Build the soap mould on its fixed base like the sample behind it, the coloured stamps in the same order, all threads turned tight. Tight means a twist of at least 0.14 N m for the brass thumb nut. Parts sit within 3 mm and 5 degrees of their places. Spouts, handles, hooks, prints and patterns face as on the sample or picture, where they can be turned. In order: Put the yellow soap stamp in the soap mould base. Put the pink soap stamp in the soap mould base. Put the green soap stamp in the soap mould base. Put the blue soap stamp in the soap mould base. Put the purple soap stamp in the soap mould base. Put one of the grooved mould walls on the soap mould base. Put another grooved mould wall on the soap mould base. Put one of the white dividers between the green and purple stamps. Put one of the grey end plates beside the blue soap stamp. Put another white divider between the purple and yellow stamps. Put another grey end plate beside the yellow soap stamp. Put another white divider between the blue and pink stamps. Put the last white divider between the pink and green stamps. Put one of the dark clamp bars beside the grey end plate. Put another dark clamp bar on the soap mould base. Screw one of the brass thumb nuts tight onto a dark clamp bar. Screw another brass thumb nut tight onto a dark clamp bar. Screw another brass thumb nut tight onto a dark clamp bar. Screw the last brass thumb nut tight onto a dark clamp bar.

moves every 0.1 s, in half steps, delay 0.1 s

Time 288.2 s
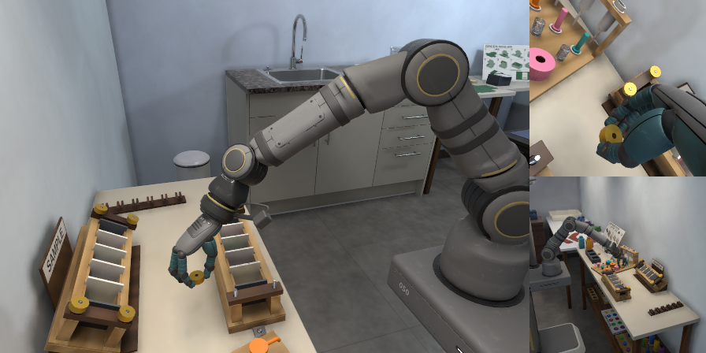C527 R475609366500600500415500448018t513522604i521552605m505554605e563522380

hold
hold
hold
R502482501500498500500
R509466499500492500500
R536460494500468500500
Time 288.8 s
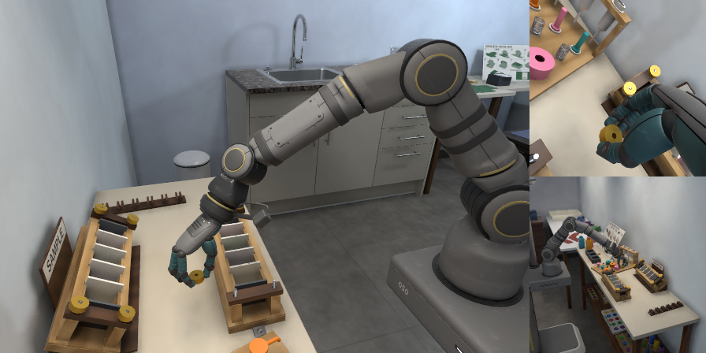C527 R475608366500600500415500447018t513522604i521552605m505554605e564522379

R565470489500442500500
R588490486500424500500
R589510487500420500500
R565528489500440500500
R536536494499464497500
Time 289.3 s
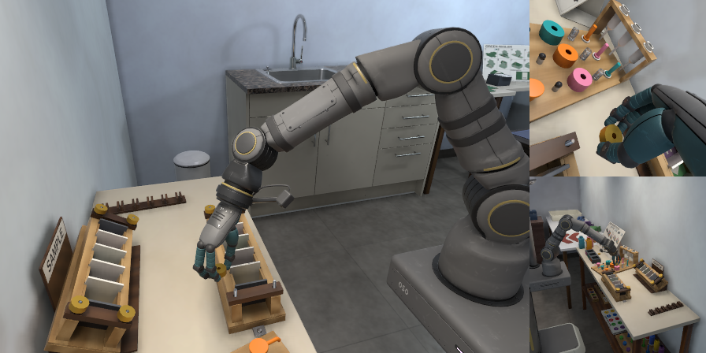C527 R489604364499600500444500417018t513522604i521552605m505554605e569519383

R514530496499486497500
hold
hold
hold
hold
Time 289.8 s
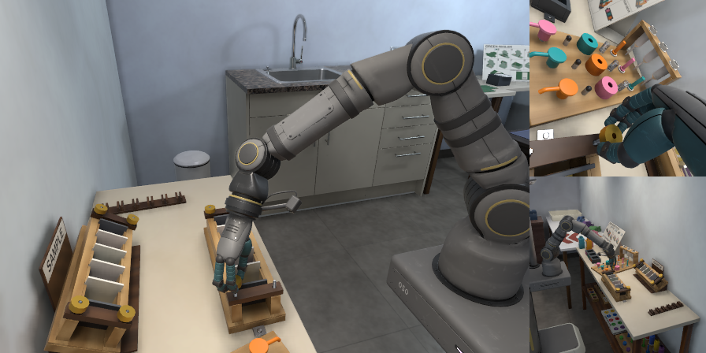C527 R492609363500600500453500412018t513522604i521552605m505554605e567520384

R502504501
R502508501
R502512501
R500512500
R500514500
R500514500
